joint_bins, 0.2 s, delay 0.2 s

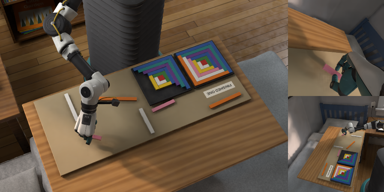R joints -6 63 82 29 -59 68, 377 -685 44, 0 -1 -100, 46 -89 1, 5, tips 18 32 107, 18 59 108, 6 45 63, -10 42 56, -22 42 51. Torso joints 347. Base. Camera 936 -1133 1563, -29 42 -86, 78 63 4

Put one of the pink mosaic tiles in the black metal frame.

132 111 154 112 112 122 0 128 128 128 128 128 128 128 128 128 128 128 128 128 128 128 128 128 128 128
